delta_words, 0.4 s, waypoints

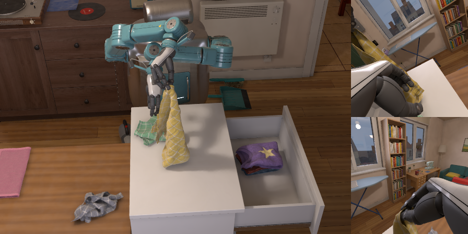R -44 1005 1349, 26 73 -63, -85 -13 -51, 0, tips 14 39 125, 21 50 125, 4 48 125. L -115 1190 1450, -13 98 -16, -29 12 95, 38, tips 15 -20 124, 21 -74 126, 4 -74 125. Base. Camera 1600, -1 65 76, 100 2 0

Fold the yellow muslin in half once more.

R right 0t501508498i499493498m500498500 L left 1 down 16 near 44 tipaway 1 cw 7 tipright 9 close 1t500500501m500501500
